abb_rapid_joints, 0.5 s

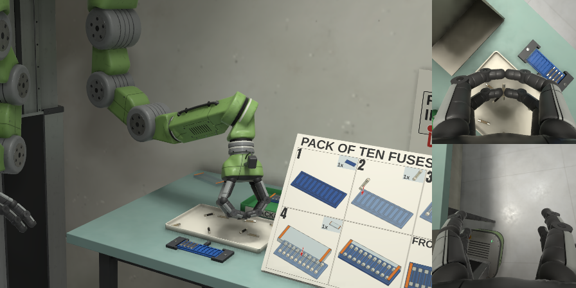R joints 58 -40 36 124 90 -140 94, 321 -320 56, 53 20 -82, 15 -98 -13, 126, tips 18 -74 147, 18 74 147, -18 74 147, -18 -74 147. L joints -1 -4 59 57 52 -112 92, 607 123 55, 33 -28 -90, -62 -79 2, 0, tips 18 8 130, 18 -6 130, -18 -9 130, -18 8 130. Torso joints 653. Base. Camera 1387 -953 590, -61 75 -26, 77 64 4
T_ROB_R: MoveAbsJ [58.3,-39.5,36.4,123.7,89.6,-139.6,94.2], vmax, fine, tool0;
T_ROB_R: g_MoveTo 126.1;
T_ROB_R: Set_thumb [18.4,-73.8,146.7];
T_ROB_R: Set_index [18.4,73.7,146.7];
T_ROB_R: Set_middle [-18.4,73.7,146.7];
T_ROB_R: Set_ring [-18.4,-73.6,146.7];
T_ROB_L: MoveAbsJ [-0.7,-3.9,58.9,56.6,52.1,-111.5,92.3], vmax, fine, tool0;
T_ROB_L: g_MoveTo 0.0;
T_ROB_L: Set_thumb [18.4,7.8,129.9];
T_ROB_L: Set_index [18.4,-5.6,129.7];
T_ROB_L: Set_middle [-18.4,-8.7,130.0];
T_ROB_L: Set_ring [-18.4,8.3,130.0];
Set_torso [652.8];
Set_base [0.0,0.0,0.0];

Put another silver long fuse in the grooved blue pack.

T_ROB_R: MoveAbsJ [58.2,-40.3,37.7,123.0,89.4,-139.2,93.9], vmax, fine, tool0;
T_ROB_L: MoveAbsJ [-7.6,-2.9,56.9,57.1,61.6,-114.4,80.1], vmax, fine, tool0;
T_ROB_L: Set_thumb [18.4,7.2,129.0];
T_ROB_L: Set_index [18.4,-3.4,128.3];
T_ROB_L: Set_middle [-18.4,-6.2,128.7];
T_ROB_L: Set_ring [-18.4,5.9,128.7];
Set_torso [651.9];
Set_base [0.2,0.1,0.0];
